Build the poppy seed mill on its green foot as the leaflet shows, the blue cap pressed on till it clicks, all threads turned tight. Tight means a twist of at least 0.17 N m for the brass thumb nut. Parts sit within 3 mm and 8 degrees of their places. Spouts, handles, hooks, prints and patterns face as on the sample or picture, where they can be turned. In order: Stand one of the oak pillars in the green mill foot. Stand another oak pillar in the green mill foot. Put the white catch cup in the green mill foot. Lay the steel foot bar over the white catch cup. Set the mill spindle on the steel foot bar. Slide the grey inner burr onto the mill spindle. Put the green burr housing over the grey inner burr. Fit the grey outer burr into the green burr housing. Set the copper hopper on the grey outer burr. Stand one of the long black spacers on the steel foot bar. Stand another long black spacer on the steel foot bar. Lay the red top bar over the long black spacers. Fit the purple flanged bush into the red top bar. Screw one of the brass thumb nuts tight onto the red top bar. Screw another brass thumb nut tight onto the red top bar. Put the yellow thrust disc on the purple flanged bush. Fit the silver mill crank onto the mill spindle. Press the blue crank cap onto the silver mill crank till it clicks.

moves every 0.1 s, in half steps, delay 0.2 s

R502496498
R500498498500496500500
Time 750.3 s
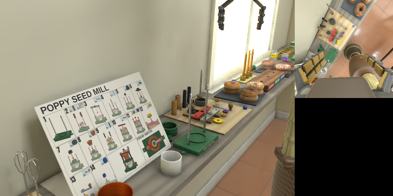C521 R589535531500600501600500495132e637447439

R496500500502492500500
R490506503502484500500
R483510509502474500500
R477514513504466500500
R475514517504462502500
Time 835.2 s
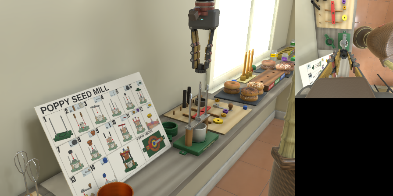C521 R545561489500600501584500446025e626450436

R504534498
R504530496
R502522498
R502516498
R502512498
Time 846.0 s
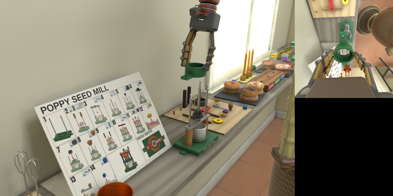C521 R541561493482596479579501438072e624451442

Re496490504
hold
hold
hold
R502494496
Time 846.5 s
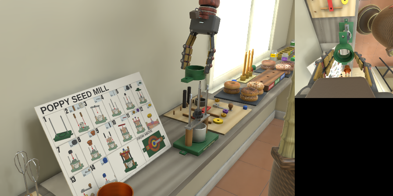C521 R541561493482596479579501438072e624450442

R506494494
R511494491
R513494489
R515492489500502500500
R515492489
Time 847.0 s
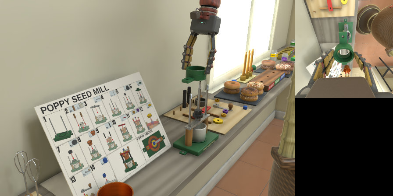C521 R542562492482596479579501438072e625450441

R513494491
R513498491
R510508493
R508518494
R504526496
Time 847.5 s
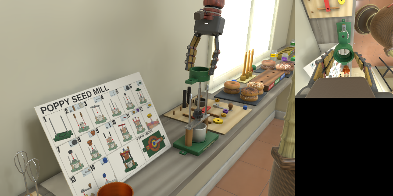C521 R545563490482596479578501437072e627450440

R502528498
R502526498
R504520496
R504512496500500500500
R504508496
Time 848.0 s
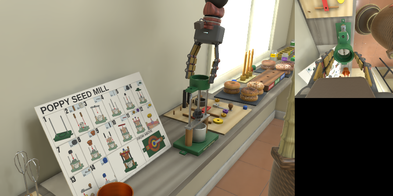C521 R545571490482596479578501438072e624451442

R502502498
hold
hold
hold
R502506498
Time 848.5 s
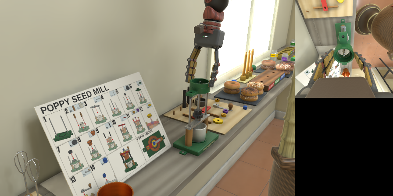C521 R545573490482596479578501438072e623452443

R502524498
R504552496
R502570498
R504584498
R502582498
R504574496
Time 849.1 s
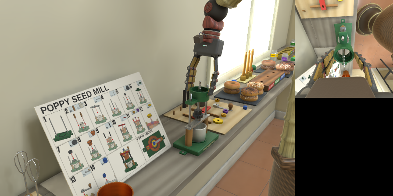C521 R545585490482596479578501438072e617455448

R504562496
R504542498
R504522498
hold
R504498496
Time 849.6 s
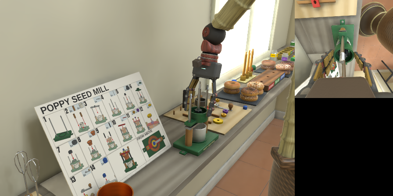C521 R545603490482596479578501438072e611460455

hold
hold
R502502498500500500510
R502502498500500500509
hold
hold
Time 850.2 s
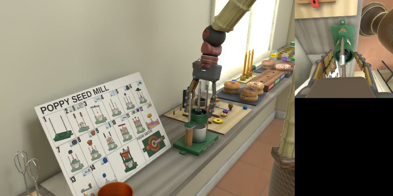C521 R545603490482596479578501438073e610460455

hold
hold
R502488496
R502478496
R502456498
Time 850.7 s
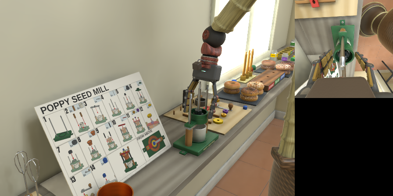C521 R545603490482596479578501438081e610460455

R502432498
R500412500
R502404498
R504404506500502500492
R505408518502504498500
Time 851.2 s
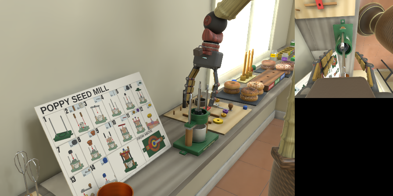C521 R545584490482596480578501437081e618455448

R510424539502508496500
R514444561502514496500
R517474577504520494500
R519502585506522494500
R521520585506520494500
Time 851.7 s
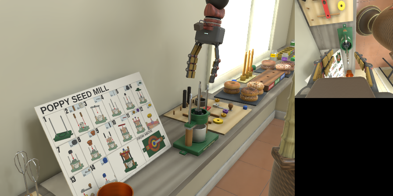C521 R548571504483597484570501429073e622452446

R523532586506520494500
R521534585506522494500
R521536585506522492500
R521536585506522492500
R521536585506522492500
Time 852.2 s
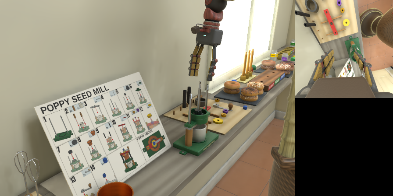C521 R553578524485598490557500418073e617456458

R521536585506522494500
R521536585506520494500
R523536586506520492500
R521536585506522492500
R521536585504522492500
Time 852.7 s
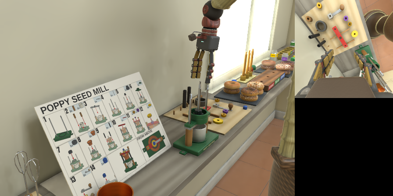C521 R558588546490599495541500409073e612464473

R521538585504522494500
R521540585504522492500
R521544585504522492500
R519556581504520492500
R520576573504518494500
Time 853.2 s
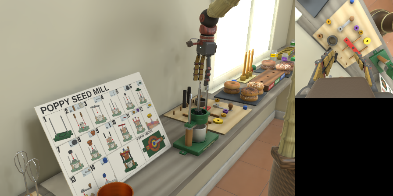C521 R563599571497600499521500402073e608475489

R515586555504514496500
R510582533502508498500
R505558512
R502528500
R500502496504500500500
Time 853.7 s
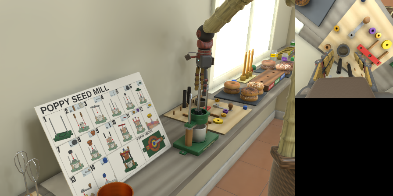C521 R565618582500600500513500401073e604489502

R500494496
hold
hold
hold
hold
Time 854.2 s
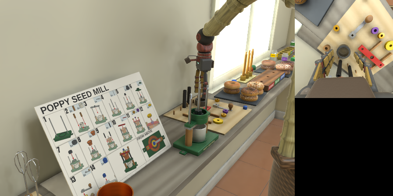C521 R565618582500600501513501401073e604490502

R502496498
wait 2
R502510498
R502522500
R502534498
R502532500500500498478
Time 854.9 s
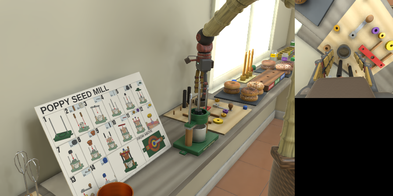C521 R565621582500600501513501401073e604491503

R502522496
R500506498
hold
hold
hold
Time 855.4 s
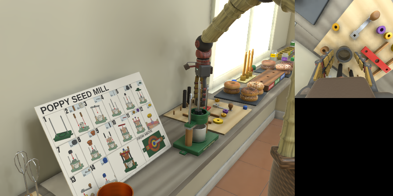C521 R565626582501600501513501401071e603494505

hold
hold
hold
R502498498500500502492
hold
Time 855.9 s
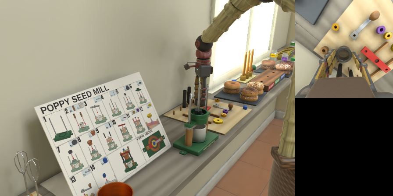C521 R565626582501600501513501401058e603494505

hold
R502486498
R502472498
R502444498
R502420496
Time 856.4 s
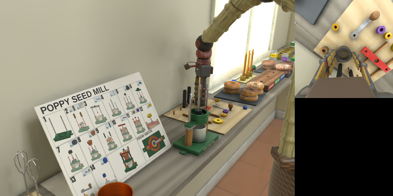C521 R565624582500600501513501401058e603493504

R500402494
R499398486
R494394472500498500500
R491394455500496498500
R488404439
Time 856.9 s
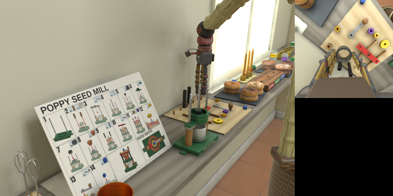C521 R565605580500600501513501401058e606481496

R486418429498496500500
R487434425498496500500
R486442427498496500500
R485446425498496500500
R484444427498496500500
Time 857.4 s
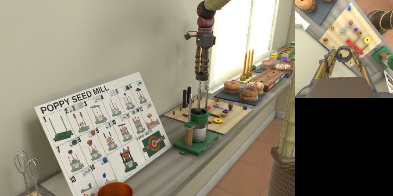C521 R561583563500600501516501401058e609468480

R486442427500496500500
R486444427500496500500
R487444425498496500500
R487444425498496500500
R484444427498496500500
